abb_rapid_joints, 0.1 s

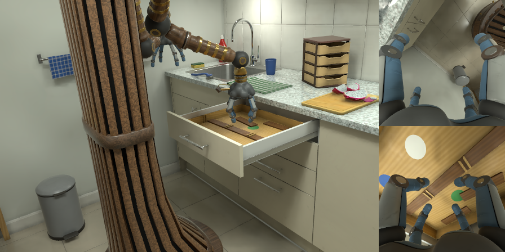R joints -83 52 119 87 -49 -65 -28, 510 -19 860, 0 0 -100, 100 9 0, 91, tips 0 -55 179, 55 0 179, 0 55 179, -55 0 179. L joints 45 17 0 98 0 -115 44, 479 642 1070, 0 0 -100, -1 -100 0, 195, tips 0 110 179, 110 0 179, 0 -110 179, -110 0 179. Torso joints 654. Base. Camera -485 -1205 1413, 47 81 -35, 85 -53 -8
T_ROB_R: MoveAbsJ [-83.1,51.8,118.7,86.7,-48.8,-65.4,-27.9], vmax, fine, tool0;
T_ROB_R: g_MoveTo 90.6;
T_ROB_R: Set_thumb [0.0,-55.0,178.7];
T_ROB_R: Set_index [55.0,-0.1,178.7];
T_ROB_R: Set_middle [-0.2,55.2,178.9];
T_ROB_R: Set_ring [-55.0,0.1,178.8];
T_ROB_L: MoveAbsJ [45.3,17.0,-0.1,98.4,0.0,-115.5,44.3], vmax, fine, tool0;
T_ROB_L: g_MoveTo 195.4;
T_ROB_L: Set_thumb [0.0,109.7,178.9];
T_ROB_L: Set_index [109.8,0.0,178.8];
T_ROB_L: Set_middle [0.0,-109.8,178.8];
T_ROB_L: Set_ring [-109.8,0.0,178.8];
Set_torso [653.6];
Set_base [0.0,0.0,0.0];

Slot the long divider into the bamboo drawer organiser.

T_ROB_R: MoveAbsJ [-83.1,53.0,118.8,85.7,-50.6,-64.3,-23.1], vmax, fine, tool0;
T_ROB_R: Set_thumb [0.0,-55.1,178.7];
T_ROB_R: Set_index [55.1,0.4,178.7];
T_ROB_R: Set_middle [-0.3,54.9,178.9];
T_ROB_R: Set_ring [-55.1,0.2,178.8];
